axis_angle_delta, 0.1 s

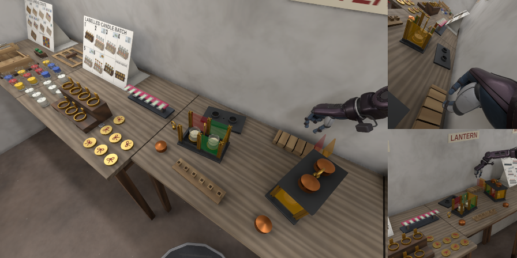R 531 -371 150, 1 1 -100, 72 69 1, 8, tips 13 25 105, 13 54 106, 6 37 62, -8 34 55, -17 33 50. Base. Head 4 50. Camera 128 2 590, 64 5 -76, 7 -100 0

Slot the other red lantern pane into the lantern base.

position: -0.8 -4.5 -2.4; rotation: -0.06 0.00 1.00 6.6; gripper: 0.8; thumb: 0.0 0.0 0.0; index: 0.0 0.0 0.0; middle: 0.0 0.0 0.0; ring: 0.0 0.0 0.0; little: 0.0 0.0 0.0
base: 0.0 0.0 0.0
